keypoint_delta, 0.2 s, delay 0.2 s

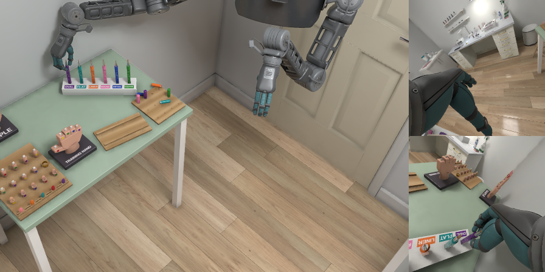R -465 1409 1551, 6 99 8, -59 10 -80, 15, tips 15 32 124, 23 62 125, 6 62 125, -10 40 66. L 282 1234 1228, 0 100 0, 19 0 98, 96, tips 15 12 123, 21 -106 124, 4 -106 125, -13 -107 122. Base. Camera 2301, 5 76 65, 100 -7 0

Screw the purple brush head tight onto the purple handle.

R501501499497501496502501504t500503500i500498500m500496500r500500500 L501500500499499500499499500 B500500500
